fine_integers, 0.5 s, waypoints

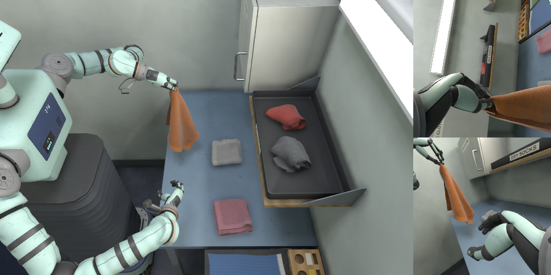R 441 -104 202, -52 69 -50, 80 60 0, 40, tips 13 13 104, 18 65 105, 3 66 105. L 466 183 418, 51 38 -77, -83 48 -30, 0, tips 16 -32 105, 18 -43 106, 3 -41 104. Base. Camera 606 -588 1072, -2 63 -77, 100 1 -2
44117,-10429,20162,-9555,-19237,-5502,3989,1294,1296,10429,1757,6533,10523,343,6557,10519,46617,18258,41810,-13342,20609,650,0,1588,-3156,10516,1794,-4336,10585,278,-4079,10430,0,0,0

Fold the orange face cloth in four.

44124,-10430,20160,-9556,-19236,-5502,4024,1279,1266,10434,1752,6593,10506,342,6551,10523,47228,19608,41859,-11958,19394,3110,0,1638,-6039,9123,1549,-2295,9542,416,-3507,10019,9,0,0
